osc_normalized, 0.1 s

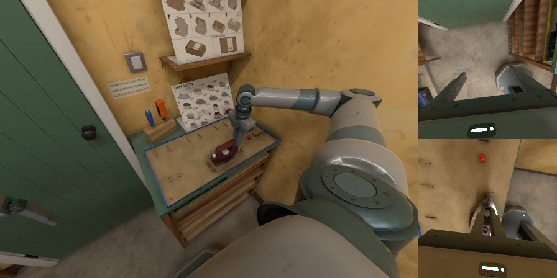R 458 -450 102, 0 0 -100, -100 1 0, 16. L 496 344 143, 0 0 -100, 0 -100 0, 128. Base. Head -34 44. Camera 122 -47 621, 59 -40 -70, -56 -83 0

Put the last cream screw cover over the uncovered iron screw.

[-0.001, -0.002, -0.007, 0.000, 0.000, 0.000, 0.86, 0.000, 0.000, 0.000, 0.000, 0.000, 0.000, -1.00, 0.000, 0.000, 0.000, 0.000, 0.000]
